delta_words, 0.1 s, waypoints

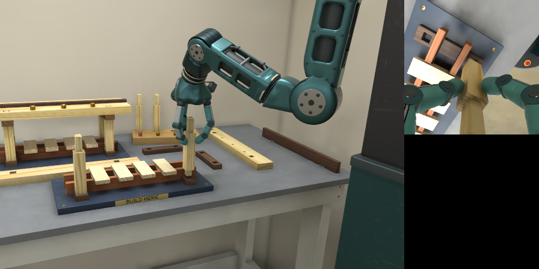R -19 287 934, 0 100 -1, 42 -1 -91, 23, tips 0 -18 152, 18 11 152, -17 10 152. Base. Camera 425, 1 28 96, 100 -5 0

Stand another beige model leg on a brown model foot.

R down 4 tipaway 0 close 15t500506497i484494492m516496493 B500500500
